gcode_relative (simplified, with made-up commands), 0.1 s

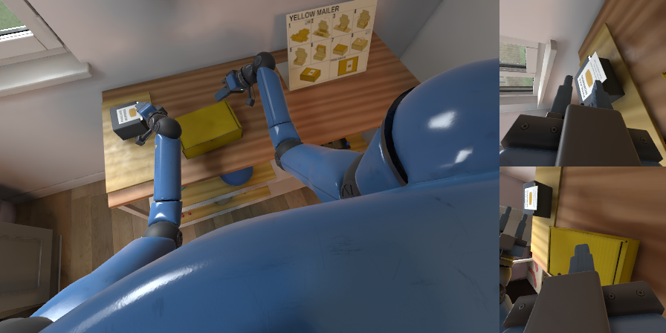R 665 -165 139, 32 68 -66, 30 -73 -61, 0. L 714 113 150, 87 31 -38, -32 -22 -92, 32. Base. Camera 85 -25 767, 37 -18 -91, -43 -90 0

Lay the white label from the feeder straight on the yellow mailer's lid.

T1 G91 G1 X0.0 Y0.0 Z0.0 A0.0 B0.0 C0.0 S1.3
T2 G91 G1 X0.6 Y1.2 Z-11.5 A-2.0 B-5.1 C-1.9 S32.4
